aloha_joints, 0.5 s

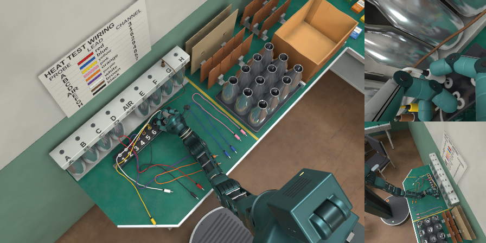R joints 25 20 53 151 -44 26, 676 -185 83, 95 -10 -31, -31 -4 -95, 21, tips 0 29 104, 14 8 135, -10 6 135. Torso joints 630. Base. Camera 190 252 1505, 24 -30 -92, -77 -64 1
[0.432, 0.354, 0.921, 2.631, -0.771, 0.455, 0.14, 0.000, 0.029, 0.104, 0.014, 0.008, 0.135, -0.010, 0.006, 0.135, 0.630, 0.000, 0.000, 0.000]

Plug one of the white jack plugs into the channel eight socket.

[0.432, 0.301, 1.170, 2.505, -0.608, 0.619, 0.04, 0.000, 0.029, 0.105, 0.004, 0.002, 0.128, -0.003, 0.002, 0.128, 0.589, 0.000, 0.000, 0.000]
